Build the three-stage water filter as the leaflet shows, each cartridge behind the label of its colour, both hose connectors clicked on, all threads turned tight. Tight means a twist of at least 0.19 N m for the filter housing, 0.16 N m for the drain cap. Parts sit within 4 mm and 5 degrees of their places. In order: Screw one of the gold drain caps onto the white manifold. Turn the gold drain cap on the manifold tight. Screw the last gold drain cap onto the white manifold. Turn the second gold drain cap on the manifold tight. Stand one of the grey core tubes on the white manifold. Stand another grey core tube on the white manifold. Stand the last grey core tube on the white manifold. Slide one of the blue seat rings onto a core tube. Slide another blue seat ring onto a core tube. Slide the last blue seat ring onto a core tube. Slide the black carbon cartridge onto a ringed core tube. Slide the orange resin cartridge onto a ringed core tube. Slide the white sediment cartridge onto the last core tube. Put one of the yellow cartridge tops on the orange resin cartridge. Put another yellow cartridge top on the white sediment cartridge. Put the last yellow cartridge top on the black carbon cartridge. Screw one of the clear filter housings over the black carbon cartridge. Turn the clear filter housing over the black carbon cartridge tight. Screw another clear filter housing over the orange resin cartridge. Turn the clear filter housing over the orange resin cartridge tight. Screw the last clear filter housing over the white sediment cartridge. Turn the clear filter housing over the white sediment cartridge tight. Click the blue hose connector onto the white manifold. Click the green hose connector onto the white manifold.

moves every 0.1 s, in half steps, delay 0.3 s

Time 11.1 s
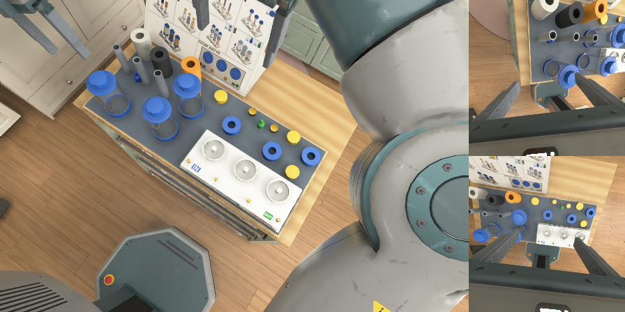C573 R503600332500600500584500446128e536546254 L400652363531593480586463463128e314600323

Re495502504 L544490525511508514500e565466539
L538488524511508514500e560464532
L534484525512508513500e557462529
L528482524514508515500e554458524
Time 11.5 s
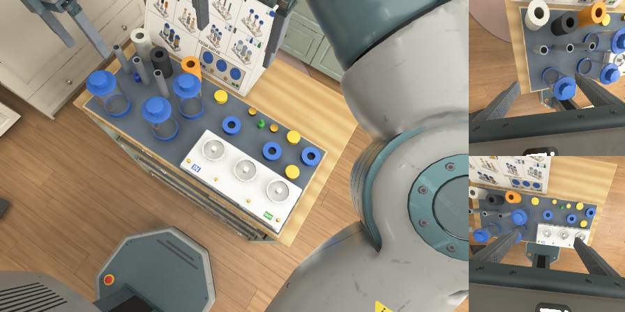C573 R503600332500600500584500446128e536545254 L410653368522596482585472456128e325596332

L525480523514506515500e551458521
L520478523512504513500e545458516
L517478522511504512500e541466514
L512478519510504510500e536466511
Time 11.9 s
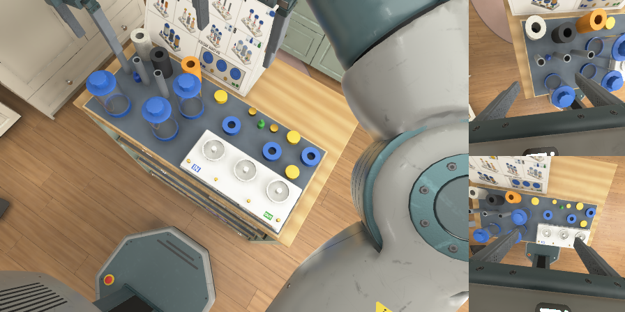C573 R503600332500600500584500446128e536545254 L417651372513598488585482450128e335589337

L511480517510504510500e532472509
L508482514509502508500e528474507
L506484511508502507500e525480506
L503486508506500505500e518482504
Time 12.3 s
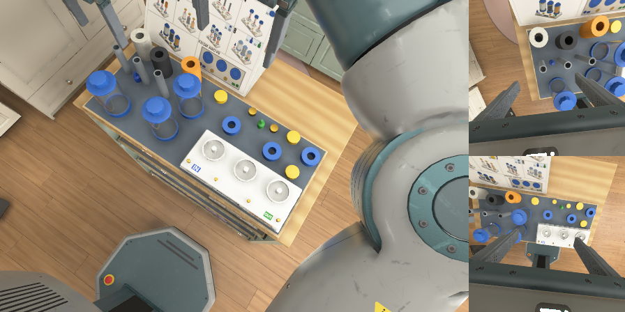C573 R503600332500600500584500446128e536545254 L420648377505600494584492447128e341582339

L504490505505500504500
L503492500
hold
L500496497
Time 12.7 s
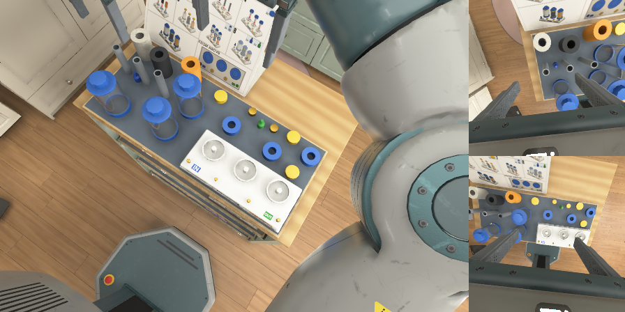C573 R503600332500600500584500446128e536545254 L421645379501600499584498445128e345578340

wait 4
L501496494
L500496493
hold
L501496494
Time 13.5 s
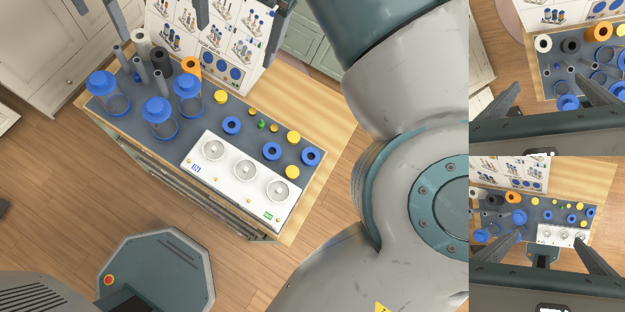C573 R503600332500600500584500446128e536545254 L421644380500600500584500445128e345577340

hold
hold
R514534505500488500460 L500530497500500500460
R528574514501476502460 L500562497500500500460
R541616524501464502460 L500584497501500502460
